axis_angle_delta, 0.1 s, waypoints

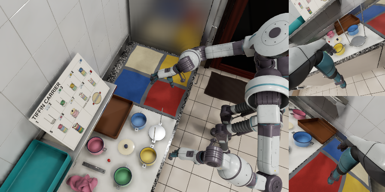R 674 122 189, 6 2 -100, 100 7 6, 119, tips 21 -14 152, 30 130 154, 6 130 155. L 438 595 181, 0 0 -100, -100 0 0, 119, tips 21 14 152, 30 -130 154, 6 -130 154. Base. Camera 563 1015 1519, 13 -49 -86, -97 -26 0

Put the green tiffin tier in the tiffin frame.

right position: 0.0 0.2 0.1; rotation: -0.86 -0.20 -0.47 0.6; thumb: 0.0 0.0 0.0; index: 0.0 0.0 0.0; middle: 0.0 0.0 0.0
left position: 0.0 0.2 -0.1; rotation: -1.00 0.05 -0.04 0.2
base: 0.8 4.5 -1.4
